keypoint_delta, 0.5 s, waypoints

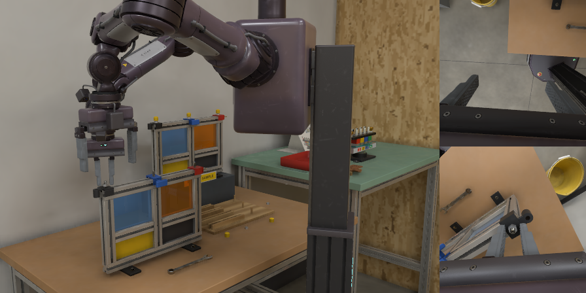R -325 343 1295, 0 100 0, -96 0 -28, 23. L -248 228 1029, 0 100 0, 72 0 69, 110. Base. Camera 1344, 0 19 98, 100 1 0

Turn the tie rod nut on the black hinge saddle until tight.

R500500500477500498524500503 L500500500
